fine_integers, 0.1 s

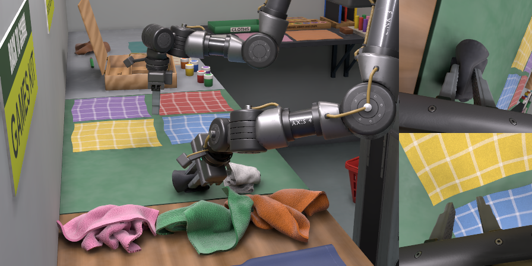R 491 -313 887, 6 -1 -100, -17 -99 0, 36. L 461 92 838, 28 -64 -72, 8 -73 68, 23. Base. Camera 705 1404 1437, -18 -92 -34, -98 20 -1
49076,-31294,88740,31223,-2665,1016,3596,46082,9200,83780,23847,2269,3050,2269,0,0,0

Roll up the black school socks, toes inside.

49073,-31301,88739,31224,-2664,1016,3596,46013,9607,83965,23830,2275,3053,2495,-3,0,-5
